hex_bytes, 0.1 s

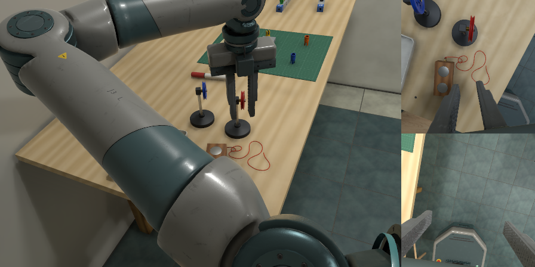R 484 327 680, 0 100 0, 94 0 -34, 128. L 40 502 603, -1 100 0, 99 1 11, 30. Camera 660, -7 68 73, 99 11 0

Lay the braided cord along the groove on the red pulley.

8008008008008008000007D988190E8027FB775CA0
